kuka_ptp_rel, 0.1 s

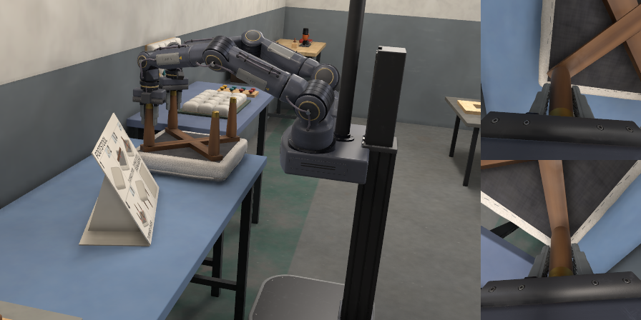R joints 5 69 36 42 -53 82 -110, 665 -154 187, 0 0 -100, 74 68 0, 34. L joints -8 70 12 38 -32 79 114, 665 95 185, 0 0 -100, -100 -6 0, 34. Torso joints 579. Base. Camera -107 1960 734, 21 -92 -32, -97 -24 6

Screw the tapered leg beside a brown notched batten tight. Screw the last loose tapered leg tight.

R: PTP_REL {A1 -0.25, A2 -0.40, A3 -1.38, A4 0.20, A5 1.46, A6 -0.58, A7 11.14}
R: GRIP(18.6)
L: PTP_REL {A1 0.30, A2 0.20, A3 1.11, A4 -0.23, A5 -1.11, A6 0.30, A7 -11.44}
L: GRIP(18.0)
